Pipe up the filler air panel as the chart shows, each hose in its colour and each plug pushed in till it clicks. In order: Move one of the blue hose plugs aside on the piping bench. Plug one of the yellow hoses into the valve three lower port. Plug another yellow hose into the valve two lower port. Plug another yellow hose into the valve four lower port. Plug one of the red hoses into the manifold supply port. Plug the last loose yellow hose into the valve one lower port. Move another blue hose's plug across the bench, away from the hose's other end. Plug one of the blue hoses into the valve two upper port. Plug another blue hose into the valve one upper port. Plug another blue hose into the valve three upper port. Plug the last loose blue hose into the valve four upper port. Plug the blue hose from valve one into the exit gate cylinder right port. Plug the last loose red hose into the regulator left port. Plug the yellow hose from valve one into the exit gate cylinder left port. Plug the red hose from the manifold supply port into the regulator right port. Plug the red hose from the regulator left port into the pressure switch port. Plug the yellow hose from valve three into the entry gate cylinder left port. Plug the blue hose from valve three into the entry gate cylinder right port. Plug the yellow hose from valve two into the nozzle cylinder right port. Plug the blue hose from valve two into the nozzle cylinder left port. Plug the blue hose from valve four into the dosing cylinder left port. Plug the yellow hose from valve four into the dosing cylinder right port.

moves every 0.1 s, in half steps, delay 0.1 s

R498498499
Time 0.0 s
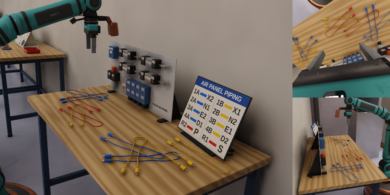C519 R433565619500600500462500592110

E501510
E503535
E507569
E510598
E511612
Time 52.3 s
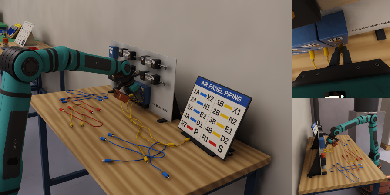C519 R498635638545583532557500418012

hold
R497496493500500500516
hold
hold
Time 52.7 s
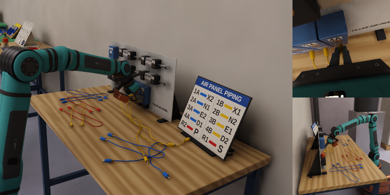C519 R497635638546583532557500418012

hold
R493490495
R482476487
R464458475
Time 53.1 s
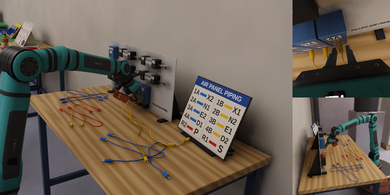C519 R497634637546583532557500418028

R446446462
R437446458500508500500
R434460461500522500500
R437476472500542500500
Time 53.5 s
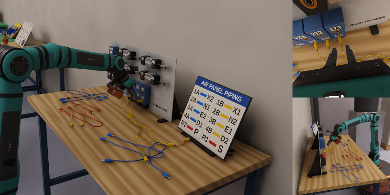C519 R488626632546583532556500417028

R438490483500560500500
R436496489499574502500
R432498492499584502500
R430500492500590500500
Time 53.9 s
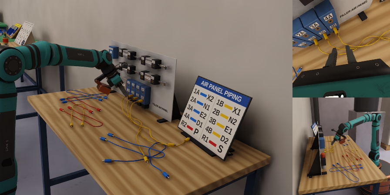C519 R477624628554583515526500403028

R427500491500592500500
R428500490498594500500
R427498490498594502500
R427500491498594501500
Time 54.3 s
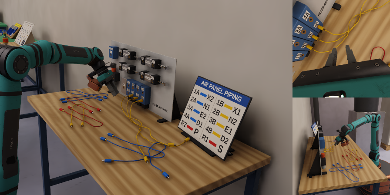C519 R464624627553583483468501405028

R426500491500594500500
R428500492498594501500
R431498495500594503500
R432500496502594504500
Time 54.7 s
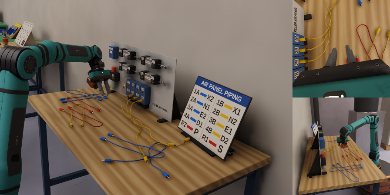C519 R450624625534583456420501440028

R433500498505596503500
R435500497506596502500
R436498502505598503500
R440500503504598502500
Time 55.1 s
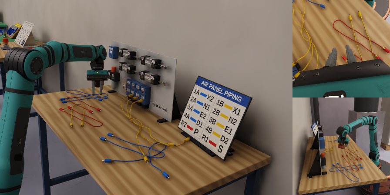C519 R438624625503585447400501496028

R442498504500598502500
R441498506499598502500
R444498508498600505500
R446500509499600506500
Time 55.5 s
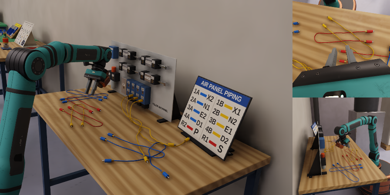C519 R427625626472585456416501555028

R448500512500600506500
R450498511500600503500
R451498514501602503500
R452496514502602501500
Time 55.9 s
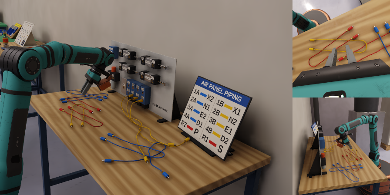C519 R417625628449584480465501594028

R452498515504602501500
R454498513504598500500
R457498512502592500500
R464508511502582499500
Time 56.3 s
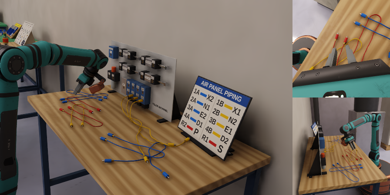C519 R408626631448584515528501596028

R469528510502568499500
R478544507502550499500
R490550503502528499500
R496538501503512500500
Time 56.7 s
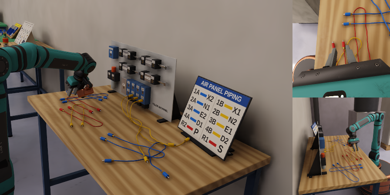C519 R402630633460584536567501574028

R499520499
hold
hold
R500498497
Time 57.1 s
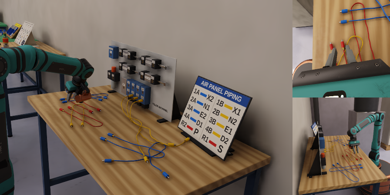C519 R402636634461584539571500570028

hold
R494502503500500500496
R486512514500502500500
R473524530
R464536540499502499500
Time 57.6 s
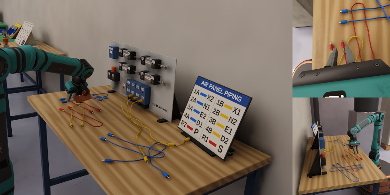C519 R401636635462584539571500570024

R462542542500502500500
R471546530
R483544517
R494538503501502499500
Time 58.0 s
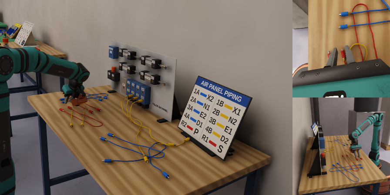C519 R395645642462584539572500569024

R505526491
R515512481
R522500474500500500500
R523496472
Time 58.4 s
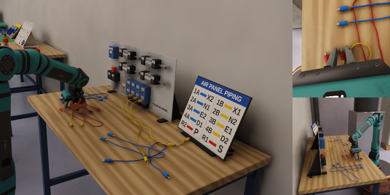C519 R395650642463584540573500568024

R516496477
R509498487
hold
hold
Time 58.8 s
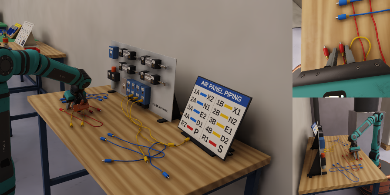C519 R399650638463584540573500568024

hold
hold
R497498500497496497500
R497500503496494496500
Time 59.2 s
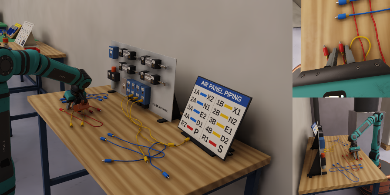C519 R399650638463584540573500569024

hold
hold
hold
R499498499500500500476
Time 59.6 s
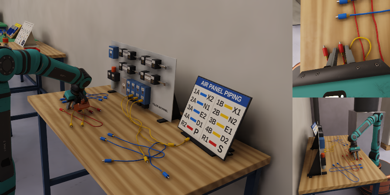C519 R399651638463585537571500570024

hold
hold
hold
hold
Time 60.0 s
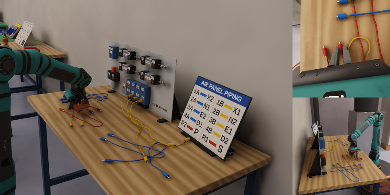C519 R399651639463585537571500570012

hold
hold
hold
hold
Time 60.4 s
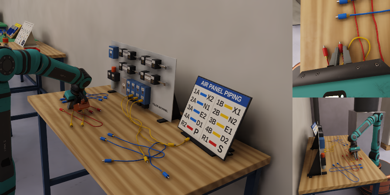C519 R399651639463585537571500570012

R497478497503500503500
R497458497506500506500
R500428497511500508500
R500412497516498513500
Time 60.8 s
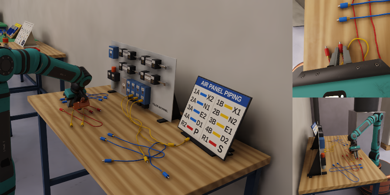C519 R399646638461584539571500570012

R501400499516492515500
R503400500514482517500
R508406503511468514500
R511418506509452513500
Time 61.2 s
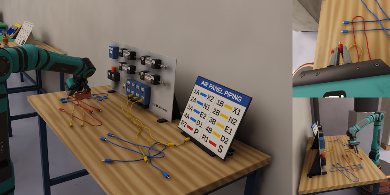C519 R399629639451576543566500575012

R515438509505434509500
R519458509502420503500
R521478509497412490500
R523488508497410480500
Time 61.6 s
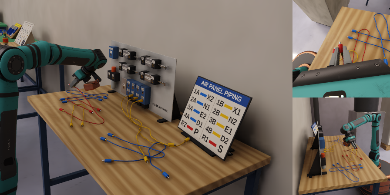C519 R402618640435573521529499596012

R523494509498408474500
R523496508500408476500
R523496510503408480500
R525496509506408483500
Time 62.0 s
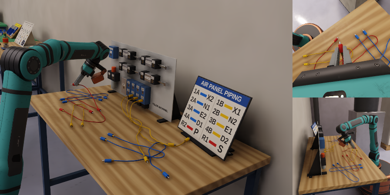C519 R406617642443582489479499598012

R526494512508408484500
R527494513510408487500
R527494514509410489500
R531496515507410493500
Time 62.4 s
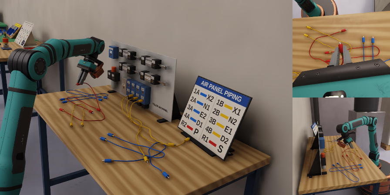C519 R412616645469588464423499564012

R533496516505412497500
R533496517502412499500
R536494517502412499500
R536494517500412500500
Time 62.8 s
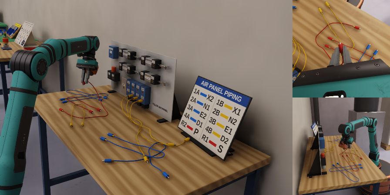C519 R418616648494590456401500512012

R539492520498412498500
R540494522494414497500
R542494522493414494500
R543494523490414492500
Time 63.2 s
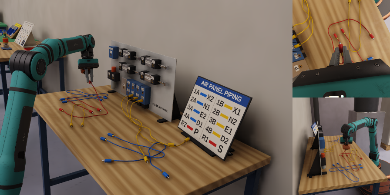C519 R426616653519589458410500457012

R544492524490416490500
R545492527491416488500
R548494528493416487500
R548494526495416486500
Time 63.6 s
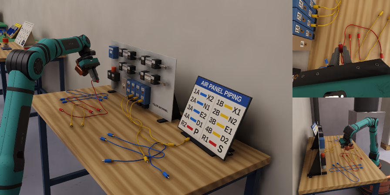C519 R434615658544584470445500417012

R547494526498416492500
R545494527501416497500
R546492527503416503500
R547494527503416506500
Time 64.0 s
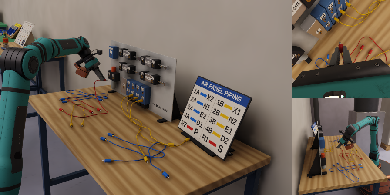C519 R443614664557582496495499400012

R547496527502420504500
R545500525501426504500
R542520527501440502500
R543542527501456503500
